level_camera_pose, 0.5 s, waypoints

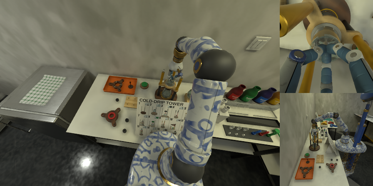R 231 541 545, 1 100 1, -90 0 43, 0, tips 0 -7 147, 7 4 147, -6 4 148. Base. Head 8 53. Camera 775, 0 80 60, 100 0 0
R558635386501600501410500543000t500500500i500500500m500500500 B500500500 E500500

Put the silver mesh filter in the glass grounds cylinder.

R558636387501600501409500542000t500496498i500500497m499500497
